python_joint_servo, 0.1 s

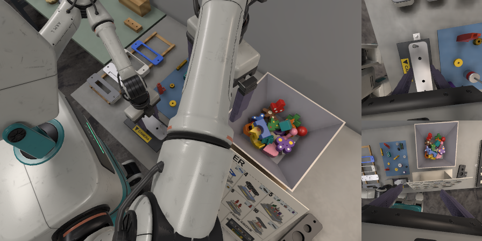R joints 151 15 -125 73 -32 99 -136, 427 -110 455, 0 0 -100, 0 -100 0, 128. L joints 102 32 -123 129 -99 63 19, 310 124 36, 0 0 -100, 97 22 0, 58. Torso joints 364. Base. Camera 235 -312 900, 19 38 -90, 83 -56 -7
right.servo_j([2.639, 0.259, -2.186, 1.273, -0.558, 1.730, -2.382])
right.gripper.move(0.128)
left.servo_j([1.779, 0.553, -2.149, 2.246, -1.730, 1.098, 0.333])
left.gripper.move(0.058)
torso.move(0.364)
base.move(0.000, 0.000, 0.000)

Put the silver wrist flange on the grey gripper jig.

right.servo_j([2.640, 0.260, -2.185, 1.274, -0.558, 1.729, -2.381])
left.servo_j([1.761, 0.550, -2.155, 2.232, -1.739, 1.088, 0.326])
left.gripper.move(0.048)
